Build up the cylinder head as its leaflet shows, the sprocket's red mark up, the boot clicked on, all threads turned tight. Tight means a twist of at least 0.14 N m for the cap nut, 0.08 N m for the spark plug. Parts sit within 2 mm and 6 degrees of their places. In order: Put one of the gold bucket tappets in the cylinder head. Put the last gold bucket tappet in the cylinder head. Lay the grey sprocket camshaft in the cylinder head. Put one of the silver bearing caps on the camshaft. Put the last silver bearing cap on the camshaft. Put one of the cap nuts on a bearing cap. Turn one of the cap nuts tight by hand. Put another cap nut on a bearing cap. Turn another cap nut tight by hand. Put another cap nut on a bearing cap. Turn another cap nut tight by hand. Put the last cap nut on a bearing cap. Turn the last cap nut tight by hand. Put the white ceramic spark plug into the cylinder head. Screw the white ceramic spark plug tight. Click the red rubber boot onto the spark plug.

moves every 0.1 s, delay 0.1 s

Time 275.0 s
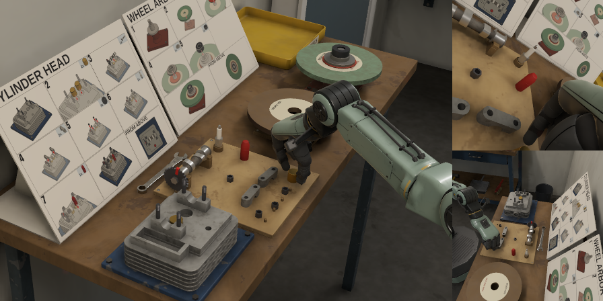C533 R547724576515599509448500585018t519531648i520582650m508552590r487549580e606671476

Rt500503500i500497500
Rt500503500i500497500
Rt500503500i500496500
Rt500504500
Rt500504500i501496500
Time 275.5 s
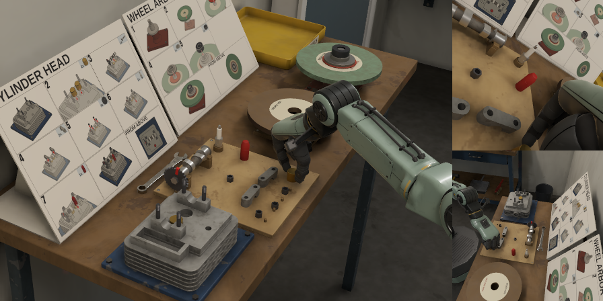C533 R547724576515599509448500585009t520537649i521577650m508552590r487549580e606671476

Rt500501500i500499500
Rt501504499i501495499m500500498r500500498
Rt501508498i501492498m500499496r500500496
hold
Rt500509498i501491498m500500496r500500496
Rm500500496r500500497
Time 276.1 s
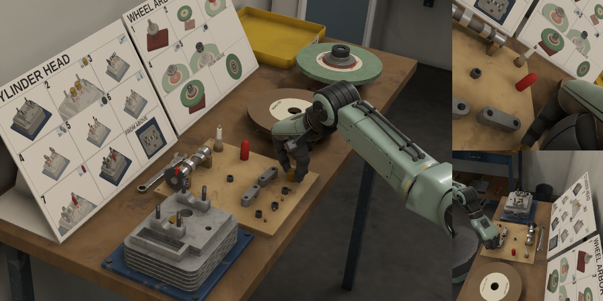C533 R547724576515599509448500585007t520538649i521576650m508552587r487549576e606671476

Rm500500496r500500497
Rm500500496r500501497
R499495498t501513496i502487496m500500496r500501497
R497486496500499500500t501515496i502485496m500500496r500501497
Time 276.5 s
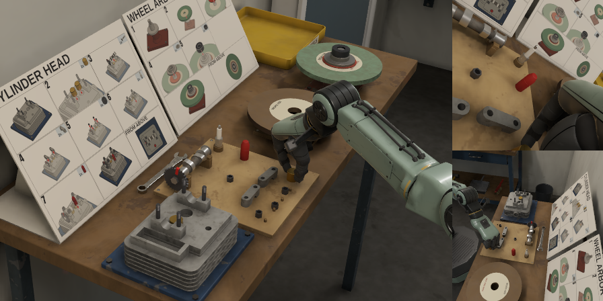C533 R547724576515599509448500585007t519538649i521576650m508552581r487549572e606671476

R490479489500496500500t502516495m500500497r500501497
R481477479500494500500m500501497
R474477471500493500500i503485495r500501498
R470477466500493500500
